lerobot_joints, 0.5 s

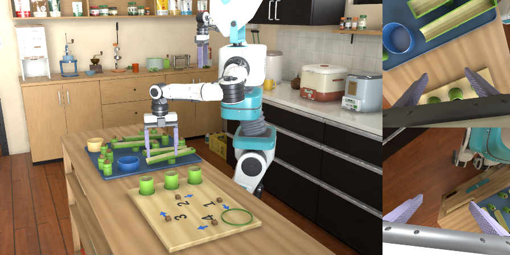R joints 145 63 -106 121 -51 106 -120, 299 -270 374, 0 0 -100, 0 100 0, 128. L joints 110 100 -116 115 -96 87 -51, 308 487 109, -1 0 -100, -92 -39 1, 101. Torso joints 388. Base. Camera -158 1857 656, 23 -93 -29, -97 -24 -1
{"right_j1.pos": 145.5, "right_j2.pos": 63.2, "right_j3.pos": -106.3, "right_j4.pos": 121.3, "right_j5.pos": -51.3, "right_j6.pos": 105.9, "right_j7.pos": -119.9, "right_grip.pos": 100, "left_j1.pos": 110.1, "left_j2.pos": 100.2, "left_j3.pos": -116.0, "left_j4.pos": 115.1, "left_j5.pos": -95.7, "left_j6.pos": 86.7, "left_j7.pos": -50.9, "left_grip.pos": 79, "t1.pos": 387.9, "forward.pos": 0.0, "left.pos": 0.0, "turn_left.pos": 0.0}

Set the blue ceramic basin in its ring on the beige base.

{"right_j1.pos": 145.5, "right_j2.pos": 63.2, "right_j3.pos": -106.3, "right_j4.pos": 121.3, "right_j5.pos": -51.3, "right_j6.pos": 105.9, "right_j7.pos": -120.0, "right_grip.pos": 100, "left_j1.pos": 103.7, "left_j2.pos": 75.2, "left_j3.pos": -116.5, "left_j4.pos": 97.1, "left_j5.pos": -88.3, "left_j6.pos": 76.4, "left_j7.pos": -27.8, "left_grip.pos": 79, "t1.pos": 387.8, "forward.pos": -0.1, "left.pos": 0.0, "turn_left.pos": 0.0}
